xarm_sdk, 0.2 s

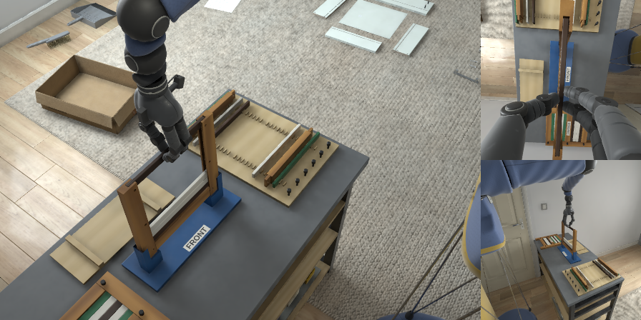R 790 156 357, -1 -1 -100, -99 13 1, 3, tips 0 -13 175, 15 12 178, -15 12 178. Base. Camera 262 712 1189, 33 -55 -76, -87 -49 -2
arm.set_servo_cartesian([790.4, 156.1, 356.5, 179.4, -0.7, -97.4])
arm.set_gripper_position(16)
arm.move_thumb(0.0, -13.1, 175.5)
arm.move_index(15.2, 12.1, 178.1)
arm.move_middle(-15.2, 12.3, 177.8)
base.move(0.0, 0.0, 0.0)

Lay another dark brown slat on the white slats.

arm.set_servo_cartesian([790.6, 155.8, 327.7, 179.4, -0.7, -97.4])
arm.set_gripper_position(0)
arm.move_thumb(0.0, 6.0, 166.4)
arm.move_index(15.2, -7.7, 169.1)
arm.move_middle(-15.2, -6.6, 168.9)
base.move(0.0, 0.1, 0.0)
